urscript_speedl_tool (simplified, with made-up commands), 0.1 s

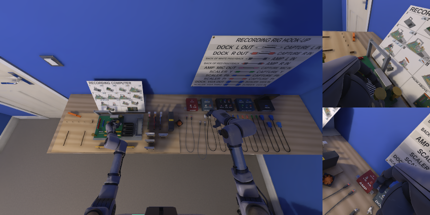R 331 680 212, 0 100 0, -26 0 97, 62, tips 15 8 124, 24 85 125, 5 85 125, -11 40 66, -27 38 59. L -349 830 243, 28 69 66, 95 -13 -27, 8, tips 13 -30 123, 22 -62 125, 5 -45 63, -12 -43 56, -28 -40 51. Base. Head 0 66. Camera 926, 0 91 41, 100 0 0

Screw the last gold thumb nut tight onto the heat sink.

right: speedl(in_tool([0.000, 0.000, 0.000, 0.00, 0.00, 0.00]), a=5)
right: rq_move(91)
right: set_thumb([0.000, 0.000, 0.000])
right: set_index([0.000, 0.000, 0.000])
right: set_middle([0.000, 0.000, 0.000])
right: set_ring([0.000, 0.000, 0.000])
right: set_little([0.000, 0.000, 0.000])
left: speedl(in_tool([-0.004, -0.002, -0.004, -0.06, 0.02, -0.06]), a=5)
left: rq_move(255)
left: set_thumb([0.000, 0.000, 0.000])
left: set_index([0.000, 0.000, 0.000])
left: set_middle([0.000, 0.000, 0.000])
left: set_ring([0.000, 0.000, 0.000])
left: set_little([0.000, 0.000, 0.000])
set_base([0.000, 0.000, 0.00])
set_head([0.00, 0.00])
